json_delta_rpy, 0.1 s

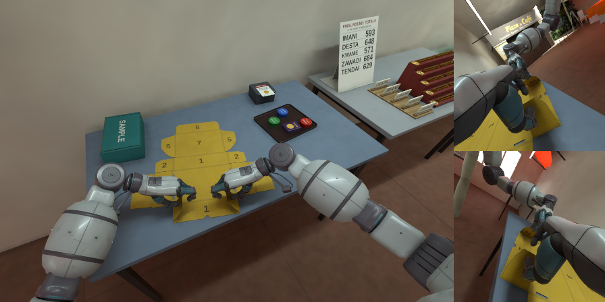R 542 -81 57, 0 40 -92, 1 92 40, 18, tips 24 33 133, 25 87 135, 9 54 93. L 549 67 58, 0 -41 -91, 1 91 -41, 19, tips 25 -32 133, 25 -87 135, 9 -54 93. Base. Head -10 47. Camera 132 -14 748, 67 -12 -73, -17 -98 0

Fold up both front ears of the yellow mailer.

{"right": {"position": {"x": -0.2, "y": 6.6, "z": -5.2}, "rotation": {"roll": 1.4, "pitch": 0.0, "yaw": 0.1}, "grip": 0.18}, "left": {"position": {"x": -0.3, "y": -5.9, "z": -4.8}, "rotation": {"roll": -1.4, "pitch": 0.0, "yaw": 0.0}, "grip": 0.18}}
